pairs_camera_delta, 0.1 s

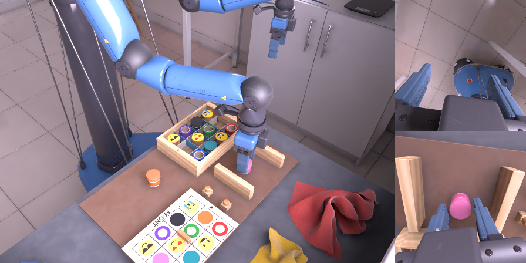R 128 77 915, 0 72 69, -43 62 -65, 44. L 286 -302 1239, 0 72 69, -43 62 -65, 94. Base. Camera 1490, 0 -72 -69

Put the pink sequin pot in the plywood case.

R: position x=+0 y=+0 z=+0 grip=-3 | base forward=+0 left=+0 turn_left=+0.0
